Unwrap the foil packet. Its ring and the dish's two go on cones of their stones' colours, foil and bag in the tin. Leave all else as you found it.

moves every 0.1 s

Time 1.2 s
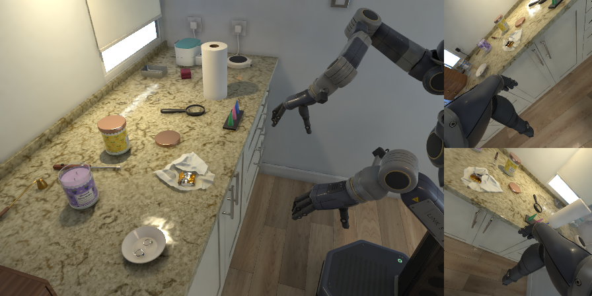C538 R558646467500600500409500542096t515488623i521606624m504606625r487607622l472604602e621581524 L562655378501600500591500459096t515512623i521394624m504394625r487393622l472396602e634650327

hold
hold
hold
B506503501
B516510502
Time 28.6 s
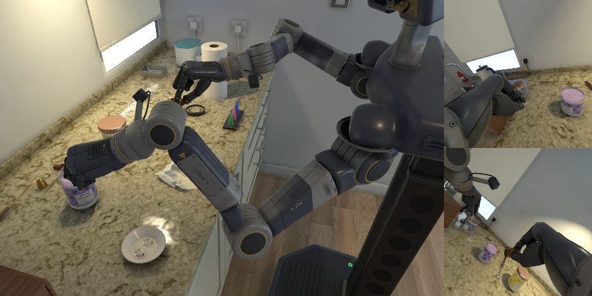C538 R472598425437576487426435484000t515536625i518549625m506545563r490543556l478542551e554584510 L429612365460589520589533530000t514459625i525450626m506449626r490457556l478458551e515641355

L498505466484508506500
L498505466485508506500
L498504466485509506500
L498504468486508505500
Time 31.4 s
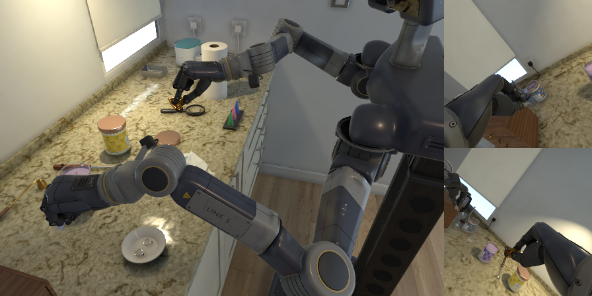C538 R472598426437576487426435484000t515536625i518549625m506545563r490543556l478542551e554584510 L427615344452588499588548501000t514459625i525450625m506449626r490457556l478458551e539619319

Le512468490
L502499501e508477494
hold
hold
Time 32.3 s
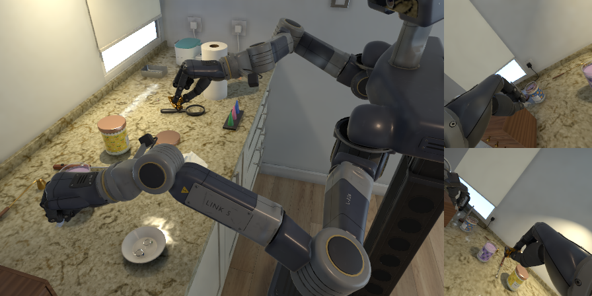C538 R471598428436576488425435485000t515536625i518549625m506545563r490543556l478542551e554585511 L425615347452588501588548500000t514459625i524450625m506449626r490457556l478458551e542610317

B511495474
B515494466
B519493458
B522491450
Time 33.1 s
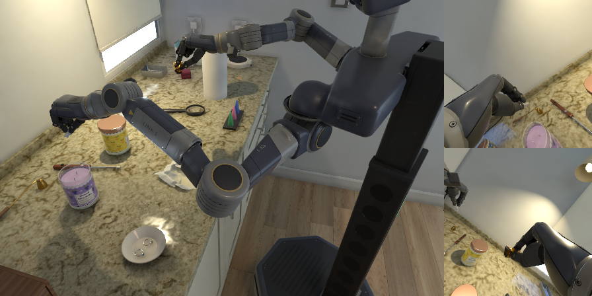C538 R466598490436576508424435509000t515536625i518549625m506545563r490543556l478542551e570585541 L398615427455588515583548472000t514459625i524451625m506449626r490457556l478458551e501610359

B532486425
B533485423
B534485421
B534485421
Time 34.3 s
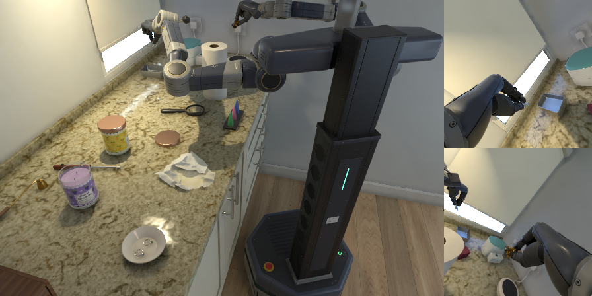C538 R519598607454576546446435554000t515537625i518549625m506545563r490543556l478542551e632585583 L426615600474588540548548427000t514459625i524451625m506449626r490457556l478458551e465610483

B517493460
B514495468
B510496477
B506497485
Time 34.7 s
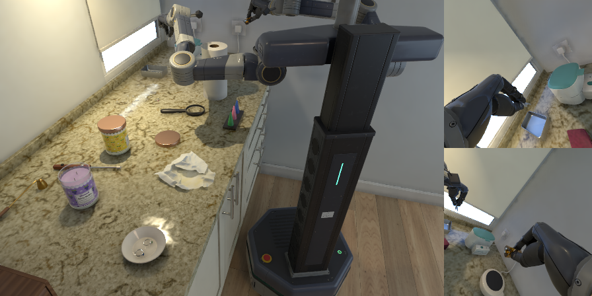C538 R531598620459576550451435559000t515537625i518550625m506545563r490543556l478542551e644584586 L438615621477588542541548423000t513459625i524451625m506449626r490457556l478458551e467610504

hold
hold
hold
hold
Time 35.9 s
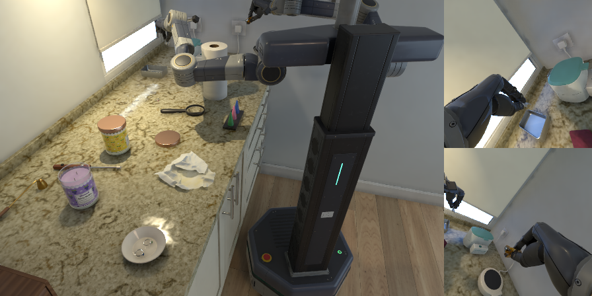C538 R532598620459576550452435559000t515537625i518550625m506545563r490543556l478542551e645585586 L431624624478589540544546423000t513459625i524451625m506449626r490457556l478458551e467613508

L469535508498497499500e502513514
L470534507498497499500e502509517
L471533507498497499500
L471533507498497500500
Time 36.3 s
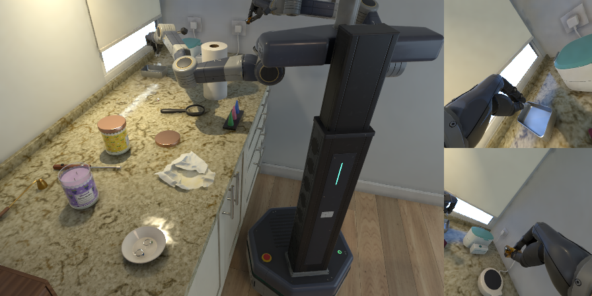C538 R532598620459576550452435559000t515537625i518550625m506545563r490543556l478542551e645585586 L417640627478591536548542423000t513459625i524451625m506449626r490457556l478458551e468618516

L473532507499497500500
L483519504
L495505500500499500500
L501497498
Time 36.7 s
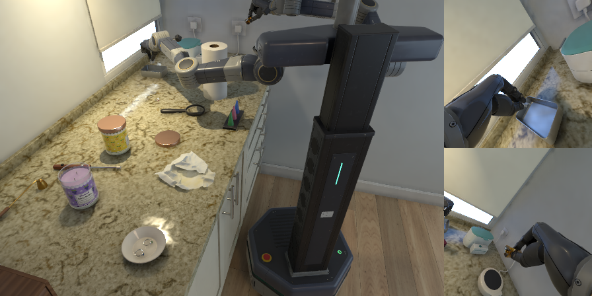C538 R532598620459576550451435559000t515537625i518550625m506545563r490543556l478542551e645585586 L411648629478591534550541423000t513459625i524451625m506449626r490457556l478458551e470622522

hold
hold
hold
L501499500
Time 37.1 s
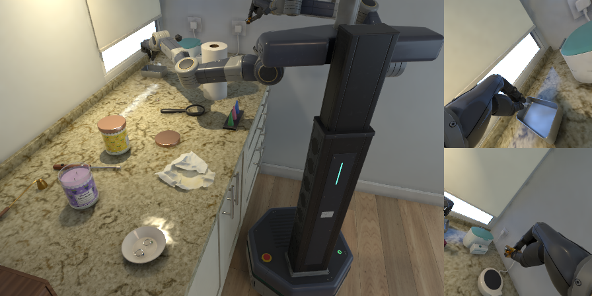C538 R532598620459576550452435559000t515537625i518550625m506545563r490543556l478542551e645585586 L411647629478591534550541424000t513459625i524451625m506449626r490457556l478458551e470622522

L501498501
L502497500
hold
hold
hold
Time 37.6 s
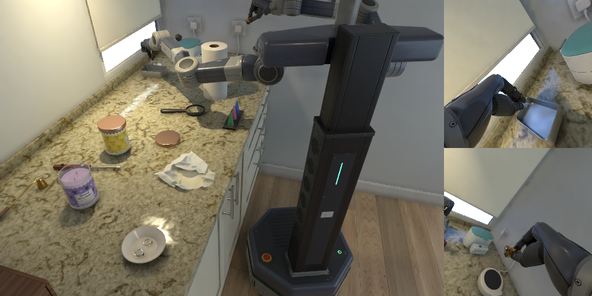C538 R532598620459576550452435559000t515537625i518550625m506545563r490543556l478542551e645585586 L411647629478591534550541424000t513459625i524451625m506449626r490457556l478458551e470622522

L498513502
L495527505
L496531505e506512512
L498528502e505511508
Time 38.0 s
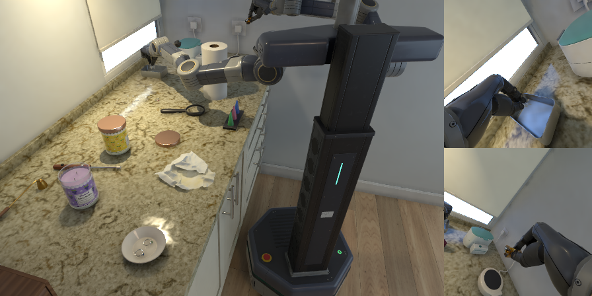C538 R532598620459576550452435559000t515537625i518550625m506545563r490543556l478542551e645585586 L409657631478591534550541424000t513459625i524451625m506449626r490457556l478458551e472626526

L501523497e503512502
L503518494e502511498
L503509495
L502502498
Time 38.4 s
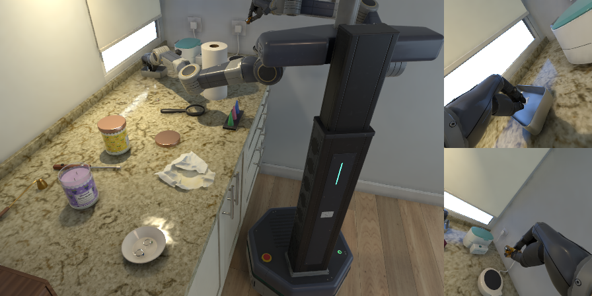C538 R532598620459576550452435559000t515537625i518550625m506545563r490543556l478542551e645584586 L409665630478591534550541424000t513459625i524451625m506449626r490457556l478458551e472630525

hold
hold
hold
hold
L502498498
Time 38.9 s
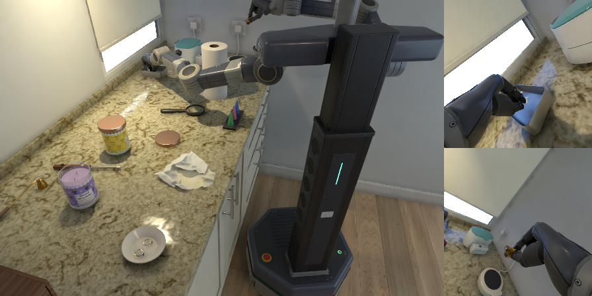C538 R532598620459576550452435559000t515537625i518550625m506545563r490543556l478542551e645585586 L409665631478591534550541424000t513459625i524451625m506449626r490457556l478458551e473630525

L502498497
hold
hold
hold
Lt503487495i498504498m500506496r500500501l500500501
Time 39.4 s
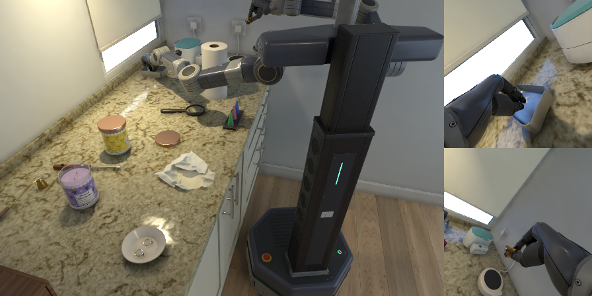C538 R532598620459576550452435559000t515537625i518550625m506545563r490543556l478542551e645585586 L409665630478591534550541424000t513459625i524451625m506449626r490457556l478458551e472630524

Lt502497498i499497500m500498498r500502503l501502502
Lt502508499i501488500m500490499r500502505l500501504
Lt501512500i500487500m500488500r500502508l500502505
Lt501513500i500487500m500490500
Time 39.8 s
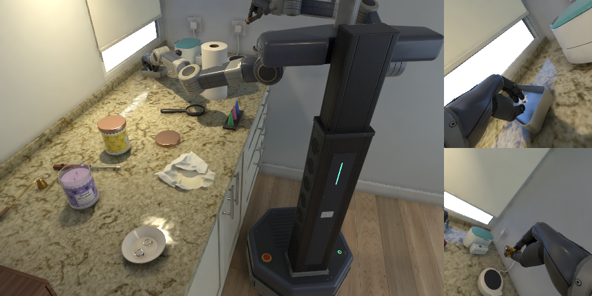C538 R532598620459576550452435559000t515537625i518550625m506545563r490543556l478542551e645585586 L409665630478591534550541424013t515467624i524439625m506438625r490460563l478460556e472630524

Lt500507500i499494500r500500504l500500502
Lt500502500m500499500r500500502l501500502
hold
Ll500500502
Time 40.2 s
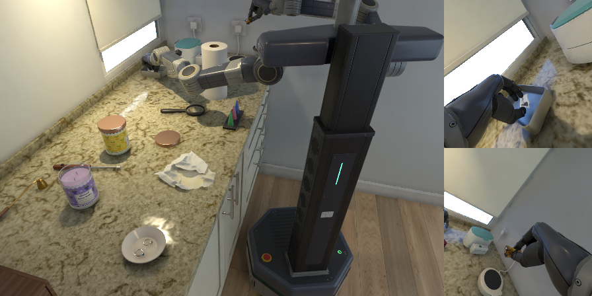C538 R532598620459576550452435559000t515537625i518550625m506545563r490543556l478542551e645585586 L409665630478591534550541424020t515471624i523435625m506435625r490460566l479461558e472630524

Ll500500502
L502487498500499500500
L502467495500497499500
L504462488499493498500
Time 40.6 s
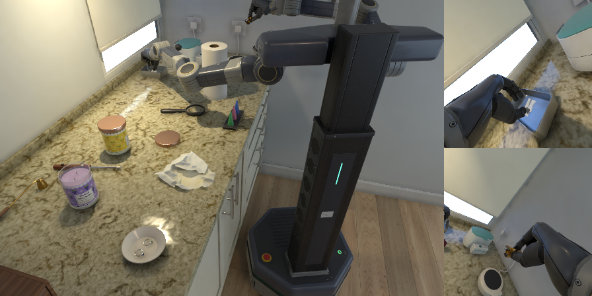C538 R532598620459576550452435559000t515537625i518550625m506545563r490543556l478542551e645585586 L409656629478592533553540425020t515471624i523435625m506436625r490460566l479461560e471627523

L505475479498488496500e493482484
L506490472498485494500
L507496469498484494500
L507499467497484494500
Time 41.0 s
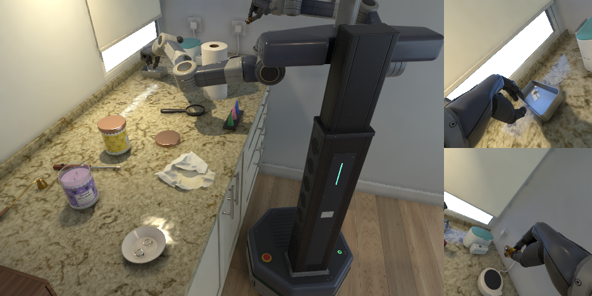C538 R532598620459576550452435559000t515537625i518550625m506545563r490543556l478542551e645585586 L412652616478594525572533439020t515471624i523435625m506436625r490460566l479461560e469622514

L507499466497484494500e498496483
L507499466497484494500e498494485
L507498466497484494500e499495486
L508498467497484494500e499495490
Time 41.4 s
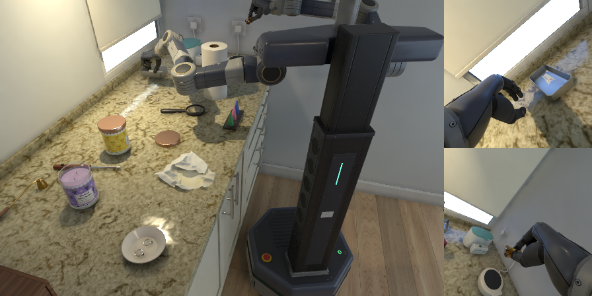C538 R532598620459576550452435559000t515537625i518550625m506545563r490543556l478542551e645585586 L415652601481597516587524458020t515471624i523435625m506436625r490460566l479461560e468620506

L507499467497483493500
L507500466497483493500
L507499466497484494500
L506499466497484494500e500495491
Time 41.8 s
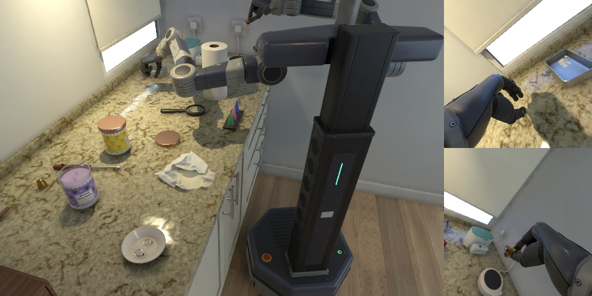C538 R532598620459576550452435559000t515537625i518550625m506545563r490543556l478542551e645585586 L418652586487599508597514481020t515471624i523435625m506436625r490460566l479461560e468619500

L507499466497484493500e500494492
L507501466497484493500e501497491
L506504467497484494500e501500492
L507513467497485494500e502506490
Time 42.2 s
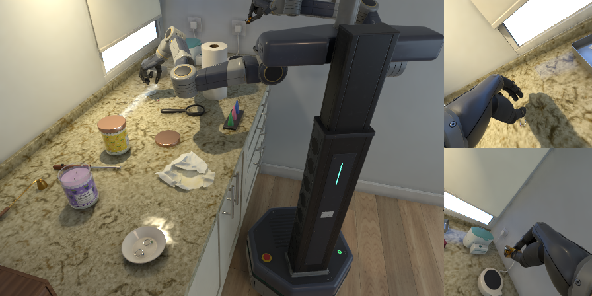C538 R532598620459576550452435559000t515537625i518550625m506545563r490543556l478542551e645585586 L421654571495600502600505505020t515471624i523435625m506436625r490460566l479461560e469618495

L507525466497486494500e503511489
L505524473498489496500
L503511487499495498500
hold
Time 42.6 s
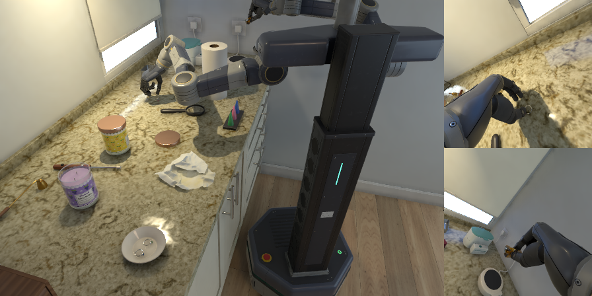C538 R532598620459576550451435559000t515537625i518550625m506545563r490543556l478542551e645585586 L422662562500600500598500518020t515471624i523435625m506436625r490460566l479461560e470622491

hold
L501499500
hold
hold
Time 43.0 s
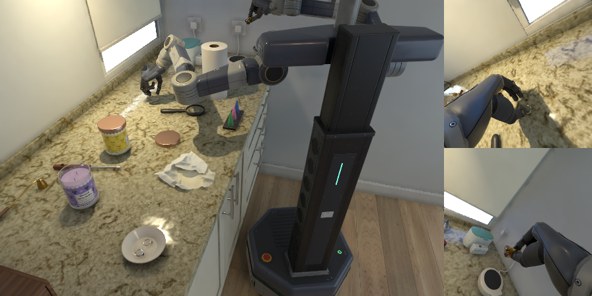C538 R532598620459576550452435559000t515537625i518550625m506545563r490543556l478542551e645585586 L422662562500600500598500518020t515471624i523435625m506436625r490460566l479461560e470622491

L500500499
hold
hold
hold
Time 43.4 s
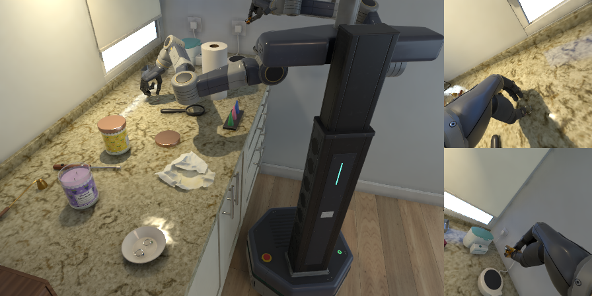C538 R532598620459576550452435559000t515537625i518550625m506545563r490543556l478542551e645585586 L422662562500600500598500518020t515471624i523435625m506436625r490460566l479461560e470622491

hold
Lt500501500i500499500
Lt500508502i500490503m500506496
Lt500523502i497475502m499518479
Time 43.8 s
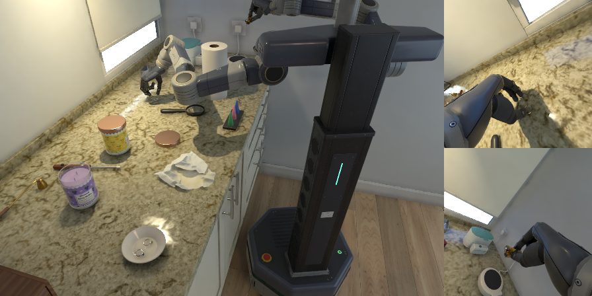C538 R532598620459576550452435559000t515537625i518550625m506545563r490543556l478542551e645585586 L422662562500600500598500518026t515476626i524429627m506440622r490460566l479461560e470622491

Lt500534500i494466499m499519463
Lt500532497i494471496m500511461
Li494483496m501503473
Li497494498
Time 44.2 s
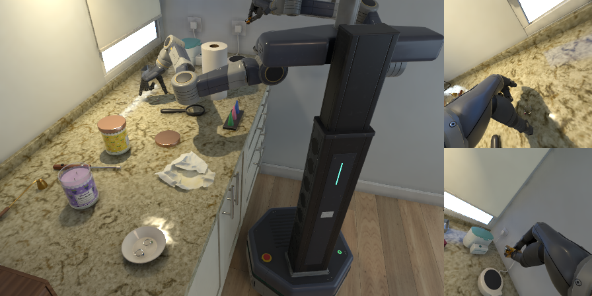C538 R532598620459576550452435559000t515537625i518550625m506545563r490543556l478542551e645585586 L422662562500600500598500518070t515510624i516395624m506456578r490460566l479461560e470622491

Lt500503499m501501494
hold
hold
hold
L502503499t500489502i499506502
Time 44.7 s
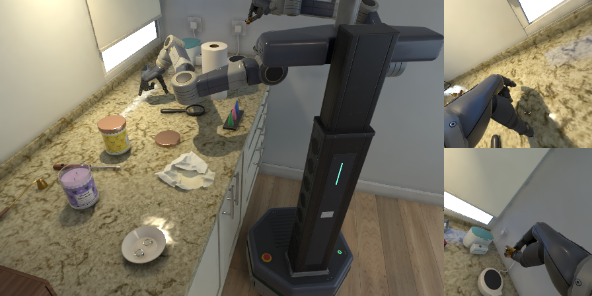C538 R532598620459576550452435559000t515537625i518550625m506545563r490543556l478542551e645585586 L422662562500600500598500518071t515512623i515394624m507457574r490460566l479461560e470622491

L503506499t500484501i499511502
L503507498t500486498i500512501
L503507498t500490494i500511497
L503508498t500490487i500510491
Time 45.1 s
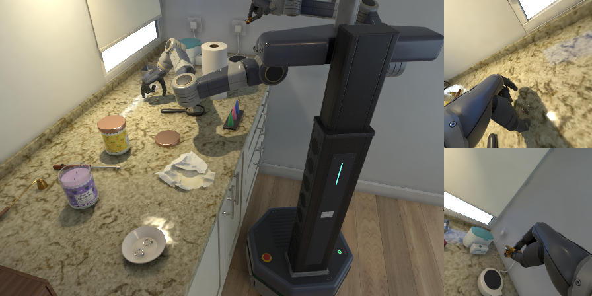C538 R532598620459576550452435559000t515537625i518550625m506545563r490543556l478542551e645585586 L423665562500600500598500518048t515496623i515407626m507457574r490460566l479461560e470624491

L503508498t501490485i501513483
L503508498t501489488i501511485
L503507498t501489494i501510492
L503507498501500500500t500497500i500498501
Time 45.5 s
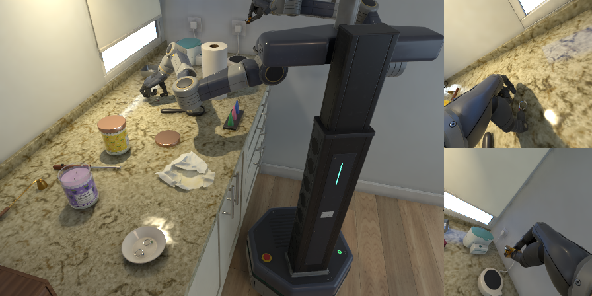C538 R532598620459576550452435559000t515537625i518550625m506545563r490543556l478542551e645585586 L424669561500600500598500518025t516481607i516425608m507457574r490460566l479461560e471627490

L503508498t500497499i500503499m500500499r500500499l500500499e501502498
L502510498t501498499i501505499m499500500r499500500
L501511499i501501498r500500501
L501507499i500503500r500500501l501500500
